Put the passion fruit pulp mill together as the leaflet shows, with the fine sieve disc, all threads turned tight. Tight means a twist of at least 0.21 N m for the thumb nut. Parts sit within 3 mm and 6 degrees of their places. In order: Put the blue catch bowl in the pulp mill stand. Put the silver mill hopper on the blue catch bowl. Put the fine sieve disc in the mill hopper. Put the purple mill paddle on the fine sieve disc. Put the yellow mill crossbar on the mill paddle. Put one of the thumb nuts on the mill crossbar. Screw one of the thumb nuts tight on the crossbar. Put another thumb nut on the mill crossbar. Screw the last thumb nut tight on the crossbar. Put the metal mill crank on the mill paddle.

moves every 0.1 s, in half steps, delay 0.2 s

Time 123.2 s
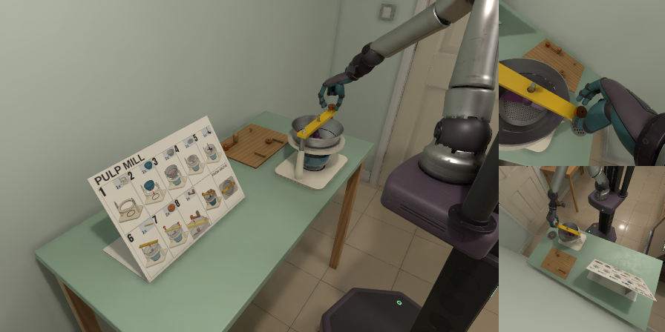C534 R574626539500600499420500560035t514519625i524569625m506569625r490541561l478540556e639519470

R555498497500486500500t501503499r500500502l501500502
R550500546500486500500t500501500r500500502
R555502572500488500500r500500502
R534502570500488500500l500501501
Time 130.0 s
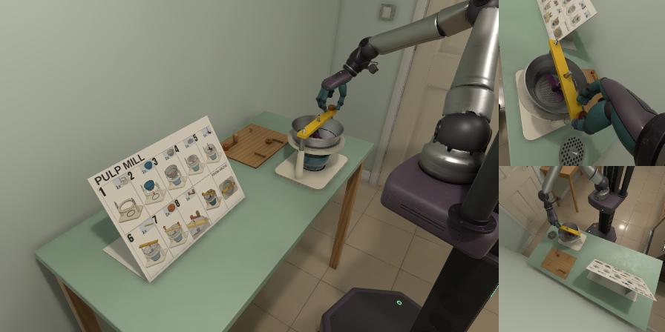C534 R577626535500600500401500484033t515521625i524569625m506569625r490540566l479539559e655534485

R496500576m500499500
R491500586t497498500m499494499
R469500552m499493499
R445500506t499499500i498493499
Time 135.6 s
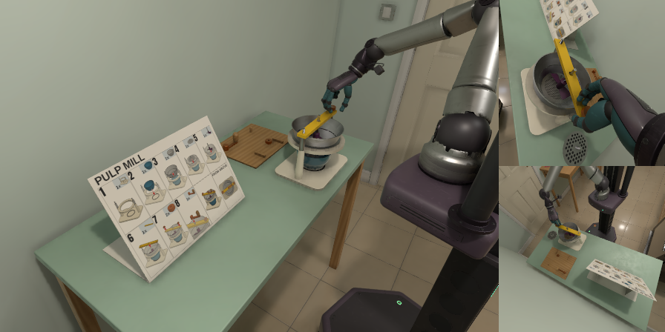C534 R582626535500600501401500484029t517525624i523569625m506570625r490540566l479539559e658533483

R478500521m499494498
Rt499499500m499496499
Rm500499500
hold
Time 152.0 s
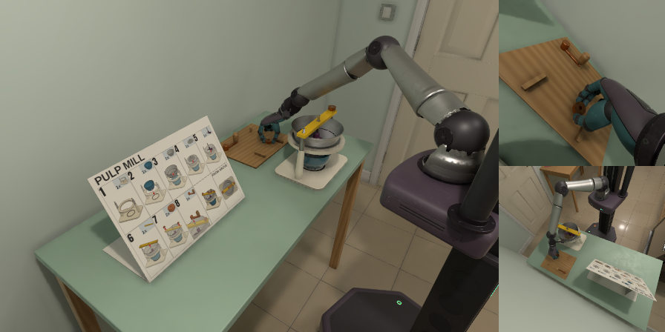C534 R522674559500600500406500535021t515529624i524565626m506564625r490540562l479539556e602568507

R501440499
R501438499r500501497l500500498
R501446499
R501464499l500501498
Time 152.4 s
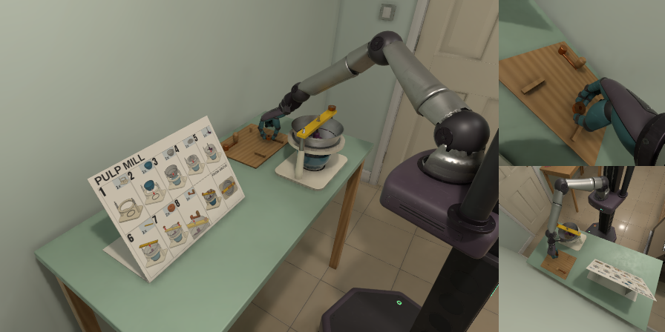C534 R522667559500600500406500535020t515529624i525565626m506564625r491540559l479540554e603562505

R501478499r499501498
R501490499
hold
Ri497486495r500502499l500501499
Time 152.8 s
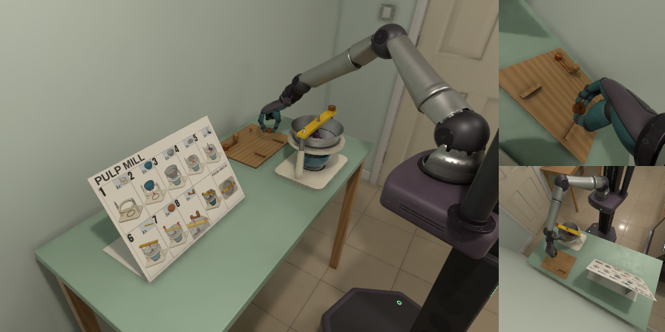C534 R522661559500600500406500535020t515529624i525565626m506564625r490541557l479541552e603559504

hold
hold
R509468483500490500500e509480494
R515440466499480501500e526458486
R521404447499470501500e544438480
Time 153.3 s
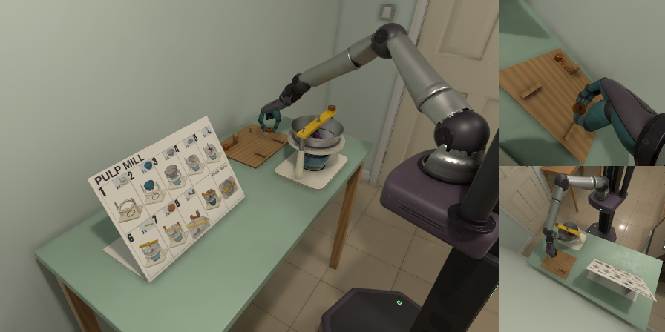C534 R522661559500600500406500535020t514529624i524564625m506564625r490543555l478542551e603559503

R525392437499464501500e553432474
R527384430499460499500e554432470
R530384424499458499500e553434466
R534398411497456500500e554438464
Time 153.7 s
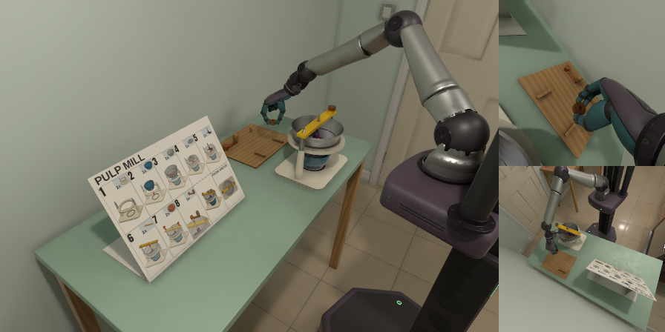C534 R525646550500600500402500518020t514529624i524564625m506564625r490543555l478542551e609550500

R540414400497454500500e556442463
R544440385497454500500
R547458376497456500500
R549466369497458500500
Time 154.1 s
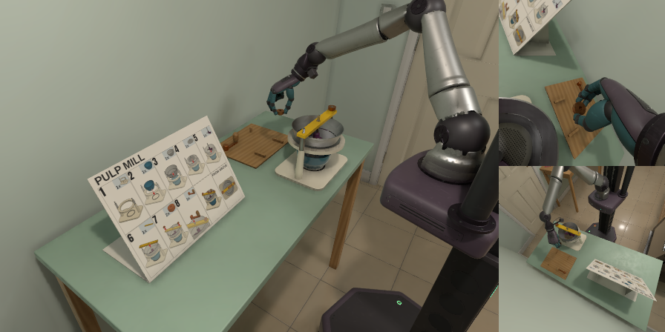C534 R531628533500600499401500490020t514529624i524564625m506564625r490543555l478542551e621536492

R549462372499458499500
R547448376499456499500
R544440385499458499500
R540450395496458499500
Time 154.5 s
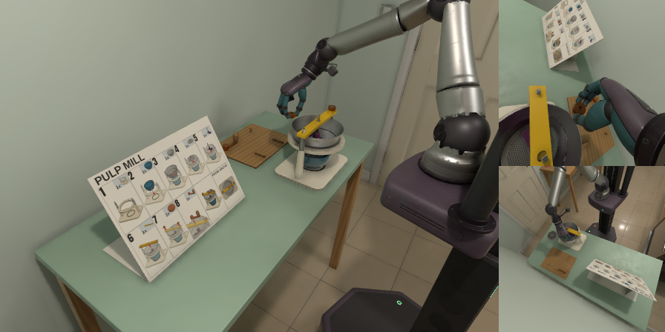C534 R539622512501600499406500465020t514529624i524564625m506564625r490543555l478542551e630528484

R534470411496460499500
R524504441496468499500
R513526471499478499500
R504532490
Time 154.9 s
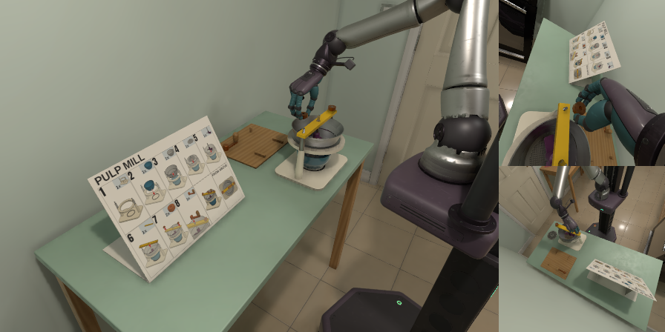C534 R545616496502600498417500445020t514529624i524564625m506564625r490543555l478542551e634523478

R501524499500494500500
R501510499
Rt504525491m500489496
hold
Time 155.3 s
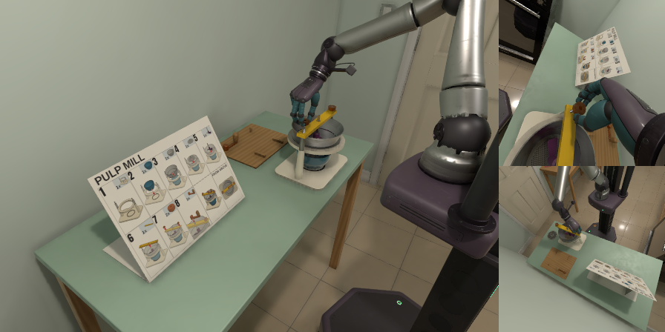C534 R546620495502600498420501441020t514529624i524564625m506564625r490543555l478542551e633525481

hold
R501508499499500499500
R501518499
R501524499
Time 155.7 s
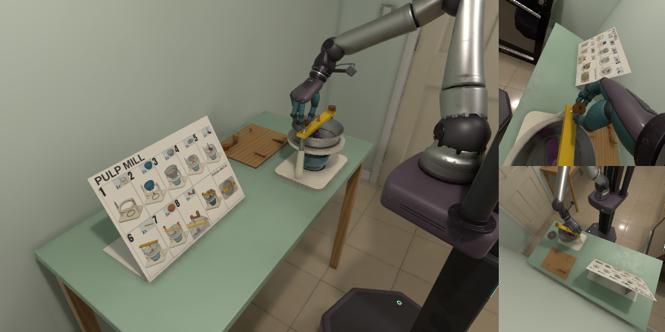C534 R546621495502600498420500440020t515529624i524565625m506564625r490543555l478542551e633526482

R501522499
R501514499
R501510499
hold
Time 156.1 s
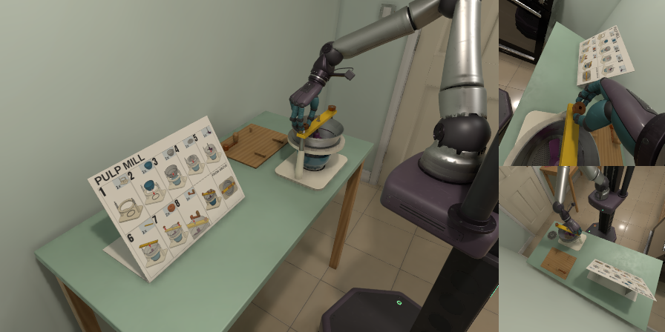C534 R546624495503600497420500440020t515529624i524565625m506564625r490543555l478542551e633527483

hold
hold
hold
hold
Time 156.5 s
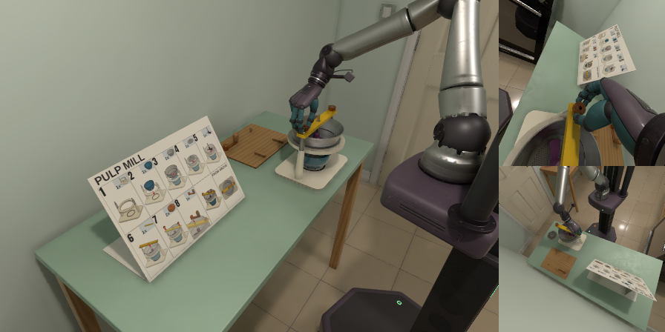C534 R545625495503600497420501440020t515529624i524565625m506564625r490543555l478542551e632528484

hold
R504498499
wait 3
R503502500
R503506500
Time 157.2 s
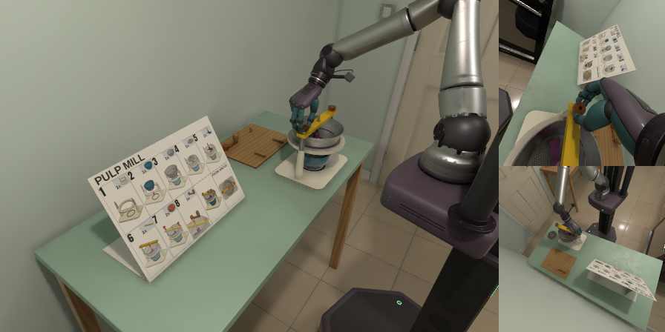C534 R546625495503600497420500440020t515529624i524565625m506564625r490543555l478542551e633528484

R503508500
R501508499500502500500t502524492i497485495
R504504499500516500500
R504504499500534500500
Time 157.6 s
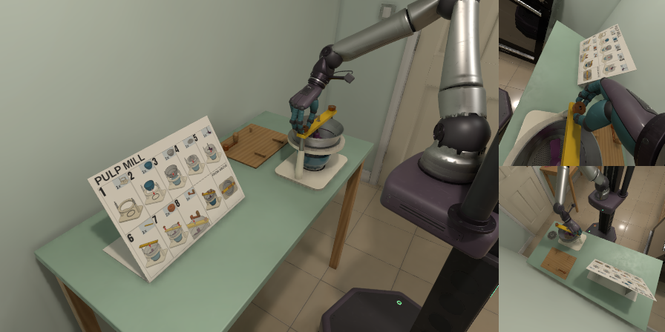C534 R546626495502600497420500440020t515529624i524565625m506564625r490543555l478542551e632528485

R504504499500558500500
R504504499500578500500
R504504499500590500500
R504504499500594500500
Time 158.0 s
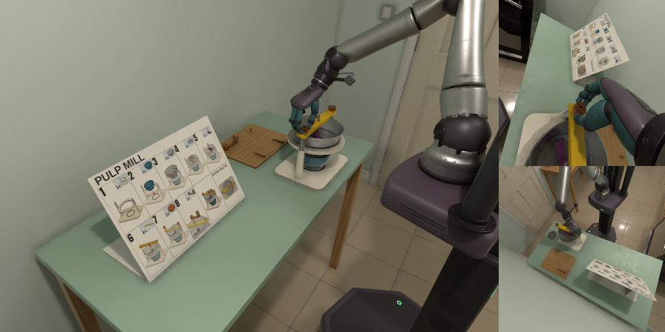C534 R546626495502600496407500464020t514529624i523565625m506564625r490543555l478542551e634524479

R504504499500582500500
R504502499500564500500
R504502499500538500500
hold
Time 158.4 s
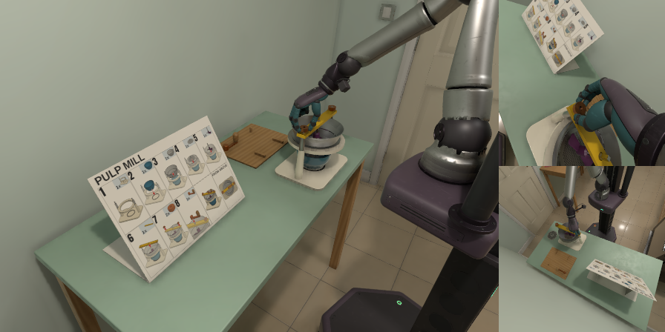C534 R546626495500600496400500508020t513529624i523565625m506564625r490543555l478542551e633517468

hold
R503502500500502500500t505524492
hold
hold
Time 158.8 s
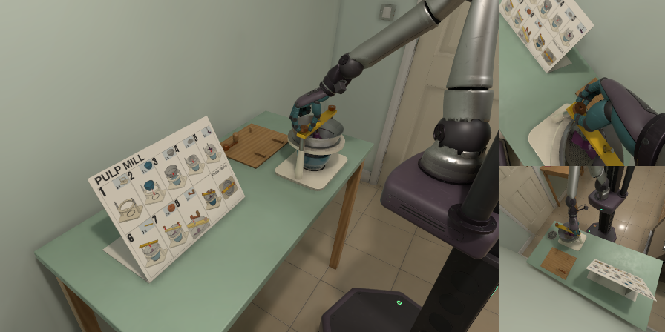C534 R546626495499600496402500519020t514529624i523565625m506564625r490543555l478542551e631515463

Rt502513497i499492498m500495498
Rt499500500i500499500m500500501
Rt499498500i500502500m500502500
Rt499496500i500504500m500504500
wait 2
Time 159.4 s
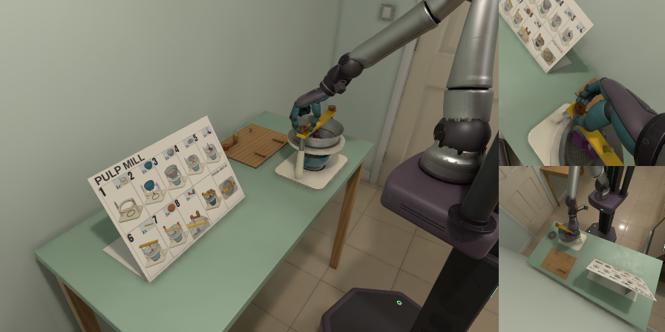C534 R546626495499600496402500520024t514527624i524566626m506565626r490543555l478542551e631515463

R503500497t500499500m500501500r500499502l500499501
Rt501500500m500501500r500496504l501497503
R487498490503498500500r500499505l501498506
R461492474507494499500r500499503l500499503
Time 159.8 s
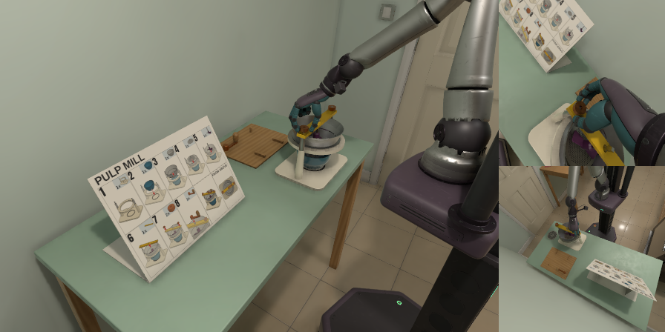C534 R546627495499600496402500520030t514524624i524569626m506568625r490543557l478542551e631515464

R472490460508490500500r500500506l500500502
R523492452507486499500l500500502
R556496477503486500500t501507499
R549498522500486500500t501503500
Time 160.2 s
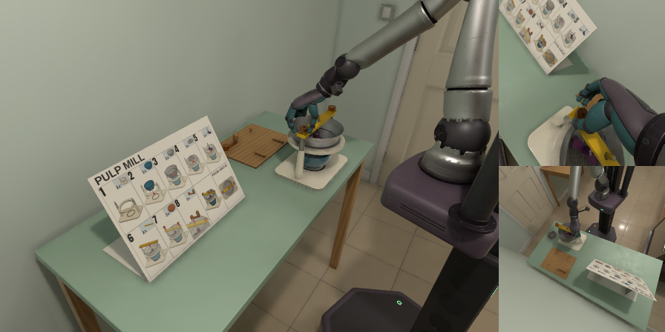C534 R542626492500600499401500517035t514519625i524569626m506569625r490541561l478540555e628514462

R524500563499486501500t500501500m501500500r500500501l500500502
R518500588500488500500
R500502578500488500500m499492498
R460500542501488499500m499493498
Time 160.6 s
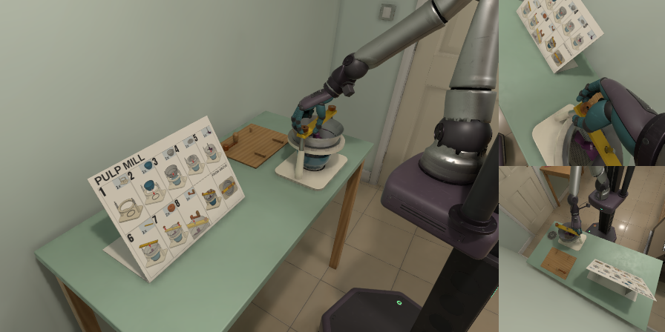C534 R548625492500600500400500508033t515525624i524569626m507576627r490541565l478540558e634515463

R443500496500486500500i498491499m500499500l501499501
R464500460500486500500i499497499
R493500443500488500500
R495498435500488500500i500501500m500501500
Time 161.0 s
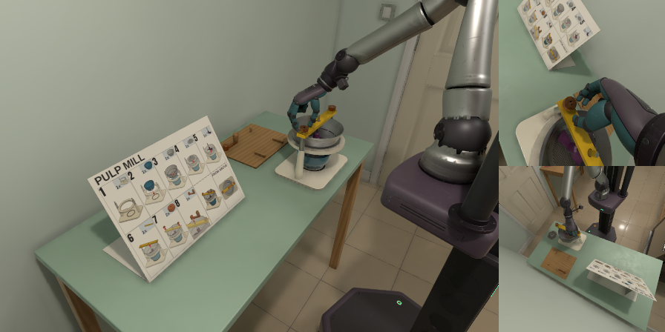C534 R544626501500600500400500501029t515525624i524569626m506568625r490540566l478539559e632519471

R508500436500486500500t506501500
R546500450500486500500t509506500
R562500487500486500500t508511499
R542500532500488500500t502505499
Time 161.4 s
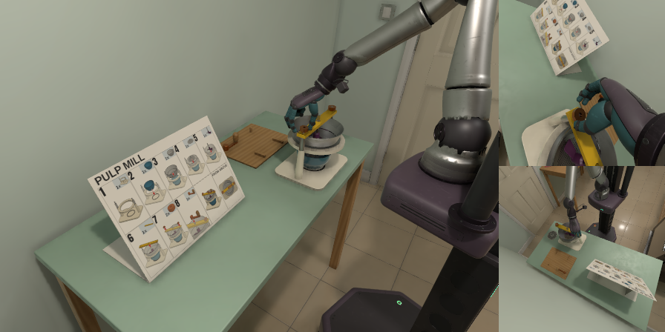C534 R543626491500600500400500492036t513518625i523569625m507569625r490540566l479539560e633517468

R507500565499486501500t499501500
R497502589500488500500m499496499e493530554
R482500573500488500500m498492498
R451500530501488499500m499493498
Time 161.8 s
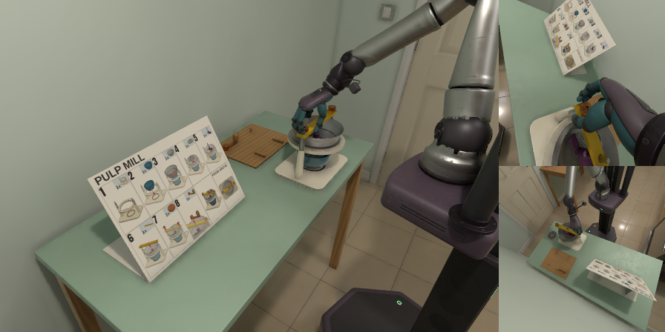C534 R548626494500600500401500483033t516525624i524570626m507576627r490540566l479539560e637520473

R445500481500486500500i499491499m500499500
R474498453500486500500i500497500
R507498444501486501500i500499500
R510498435501486501500i500501500
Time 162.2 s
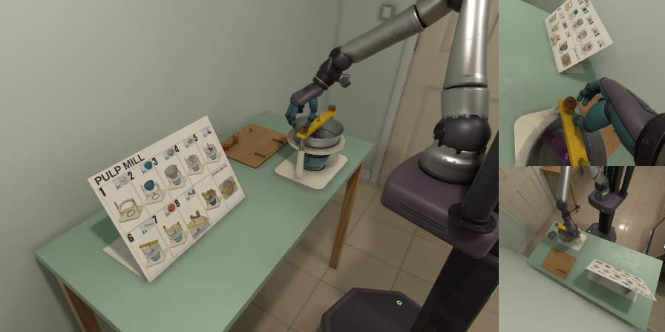C534 R542626500500600499403500477029t515525624i524569626m506568625r490540566l479539560e632523478

R522500440500486500500m500501500
R554500461499486499500t508507500
R562500501499488499500t507511499
R533500540500488500500t502504499
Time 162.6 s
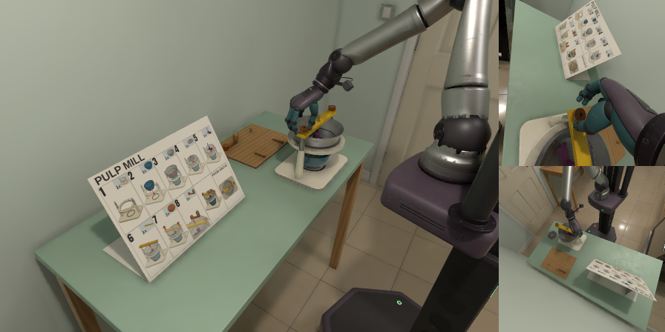C534 R543626491500600500405500469038t511516625i524569626m506569625r490540566l479539560e633521475

R493500565499488501500t499500500
R474500586500486500500
R465500567500488500500m499492499
R447500517501488499500m499494499
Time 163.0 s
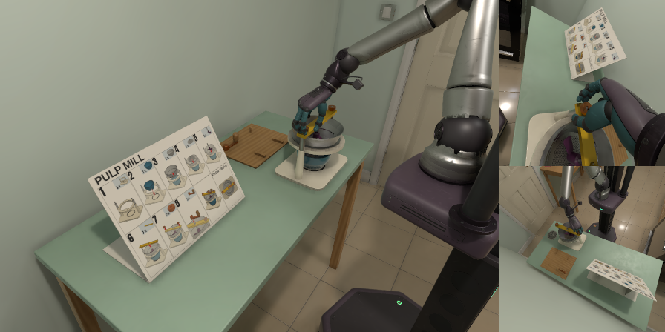C534 R549626493500600500408500462032t517526624i524569626m507576626r490540566l479539560e638523477

R452500468500488500500i498492499m500499500
R485498445500486500500i500498500
R518498444501486501500
R524498438501486501500
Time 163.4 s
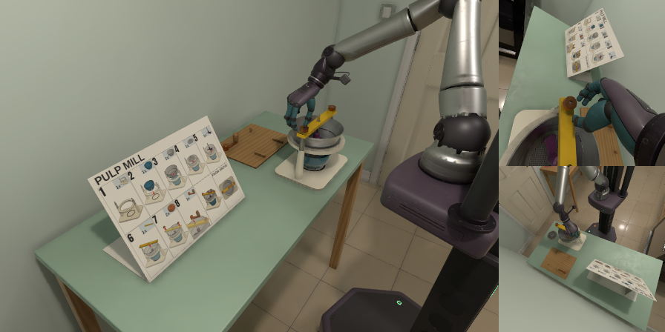C534 R541626499500600499411500455029t515524625i524569626m506568625r490540566l479539560e632527484

R535500447500486500500
R561500477499486499500t508507500
R561500517499488499500t507512499
R523500547500488500500t502505499
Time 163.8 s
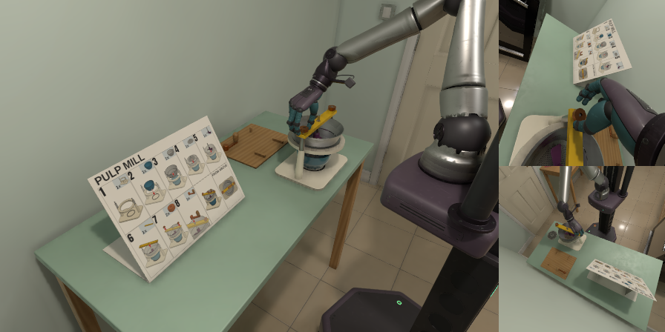C534 R544626491500600501415500448038t511516625i524569626m506569625r490540566l479539560e634525481

R484500546499490501500t499500500
R473500535
R486500520500498500500m499493498
Rm499492498
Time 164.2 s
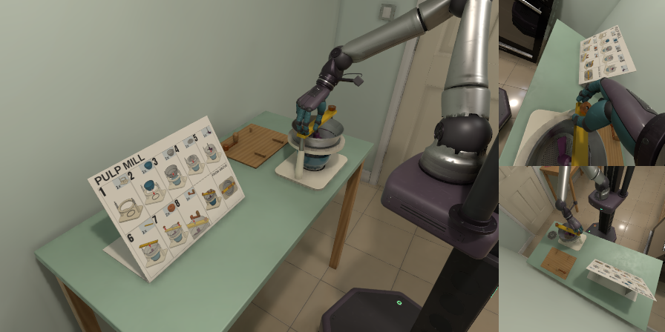C534 R549626495500600500420500441032t516526624i524569626m507575627r490540566l479539560e636528484

Ri499498499m499493498
Ri499497499m499493498
R501500507i499496499m500493498
R494500531i499496499m500492498
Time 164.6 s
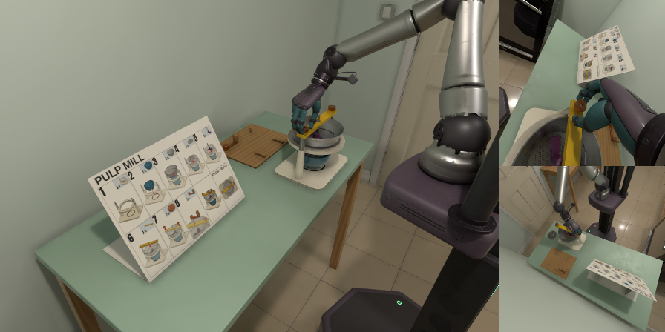C534 R547626496500600499420500440033t515524625i525572626m506572626r490540566l479539560e636529485

R482498551i498495499
R460498525m500493498
R448500481i498489499m500500499
R475500449i499493499m500504501
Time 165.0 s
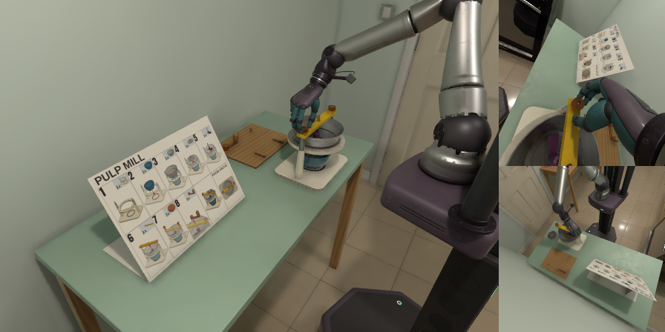C534 R545626501500600500420500440031t515524625i524575626m506565624r490540566l479539560e633531488

R514498445i501500500m500505501
R532498447i501503500
R532498444
R549500464t508504499
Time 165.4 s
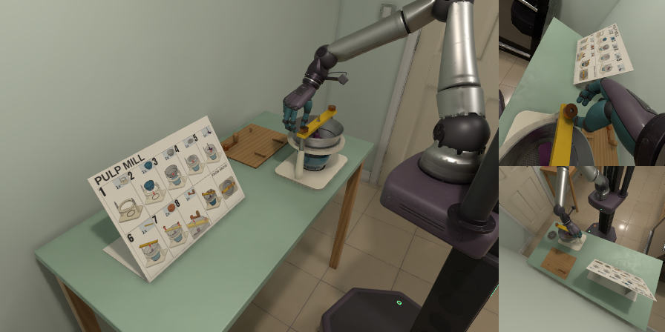C534 R541626496500600500420500440028t512524625i523566625m506568625r490540566l479539560e631529486

R566498500t509510499
R540500536t504509499
R496498554t500502500
R462500567t498499500m500498500
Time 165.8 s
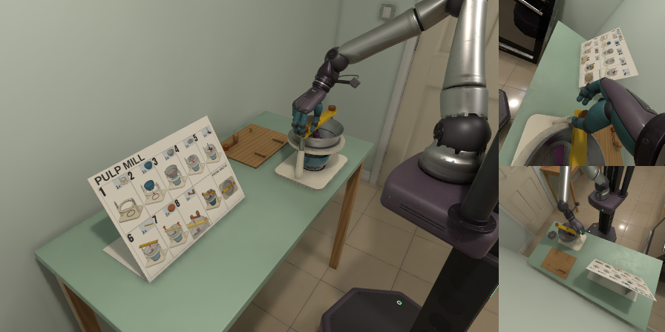C534 R550626491500600500420500440030t517524624i524569625m506569625r490540566l479539560e639526482

R453500573
R449502533m499492498
R447500482i498492499m500497499
R475500449i499495500m501500500
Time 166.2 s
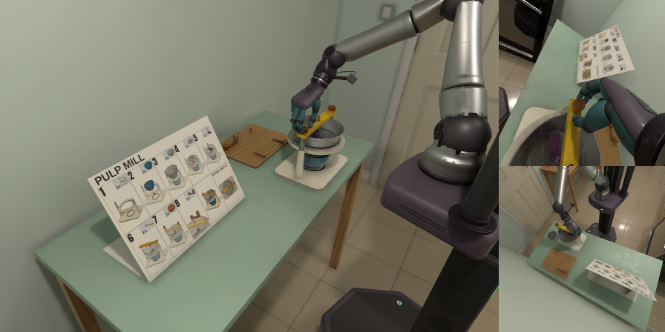C534 R546626499500600499420499440034t516525624i525576626m506571626r490540566l479539560e635530487

R515498447i500499500m500501500
R532498447
R532498444i500501500m500501500
R549500464t507504500e527478468
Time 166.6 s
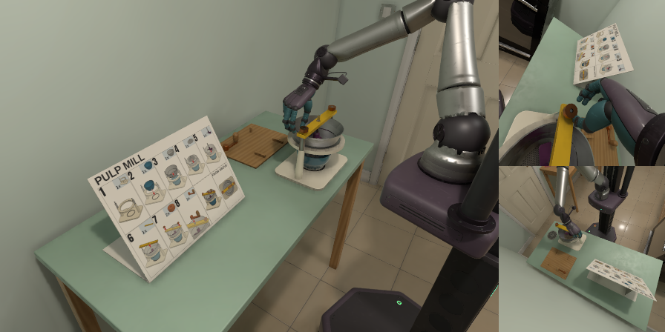C534 R541626496500600500420500440030t512524624i523568625m507569625r490540566l479539560e631530486

R566500500t508510500e540486475
R542500535t505509499
R496498554t500502500
R462500567
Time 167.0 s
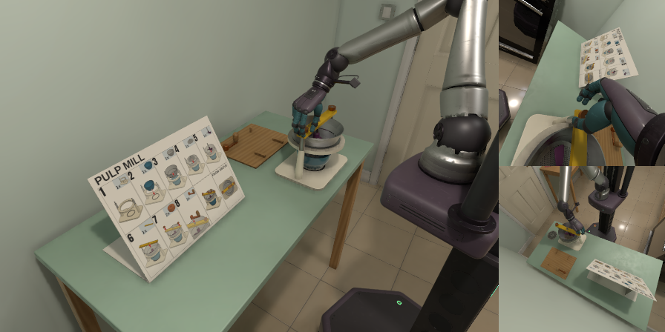C534 R549626490500600500420500440031t515523624i523569625m507570625r490540566l479539560e637526481

R453500573t498498500m498494499
R449500533t499499500i500498500m498491499
R445500481i499492499m499497500
R474500447i499494499
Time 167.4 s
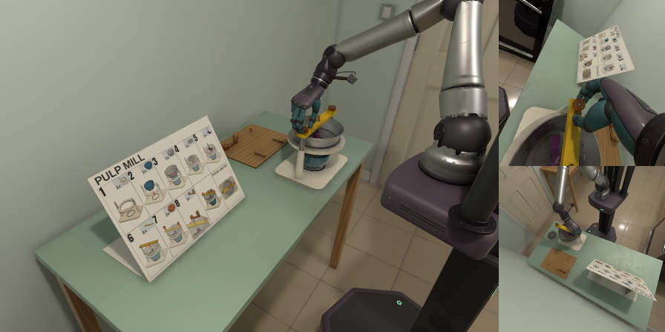C534 R546626499500600499420499440034t516525624i525577626m507571625r490540566l479539560e634530486

R514498445i500499500m501501500
R533498448
R532498444
R549500464t508504500
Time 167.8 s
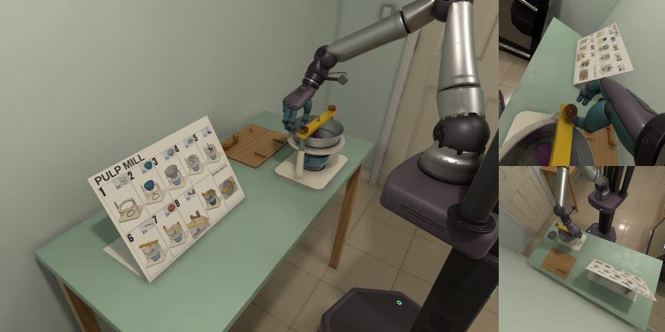C534 R542627495500600500420500440031t510523624i524568625m506569625r490540566l479539560e632528485

R566500500t509510500
R543500536t505510499
R496500554t500502500
R462500567t498499500
